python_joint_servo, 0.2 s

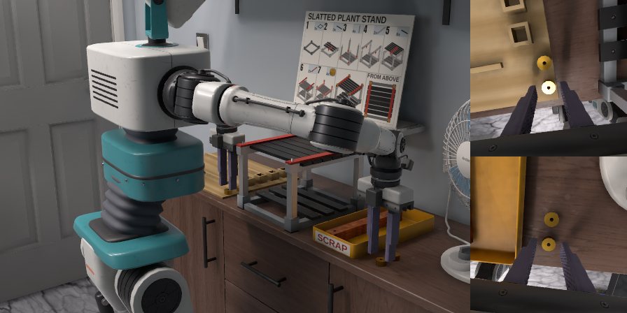R joints 80 69 -99 98 -96 72 -152, 431 -394 32, -1 0 -100, 6 -100 0, 42. L joints 87 52 -109 119 -102 72 -108, 376 215 41, 0 0 -100, 6 -100 0, 42. Torso joints 388. Base. Camera -528 -1361 642, 49 83 -27, 86 -51 -2
right.servo_j([1.392, 1.202, -1.731, 1.716, -1.682, 1.262, -2.661])
right.gripper.move(0.042)
left.servo_j([1.525, 0.904, -1.909, 2.069, -1.782, 1.260, -1.880])
left.gripper.move(0.042)
torso.move(0.388)
base.move(0.000, 0.000, 0.000)

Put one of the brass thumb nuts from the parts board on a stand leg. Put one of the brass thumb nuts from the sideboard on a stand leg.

right.servo_j([1.368, 1.192, -1.738, 1.701, -1.694, 1.234, -2.660])
left.servo_j([1.498, 0.896, -1.920, 2.053, -1.812, 1.237, -1.876])
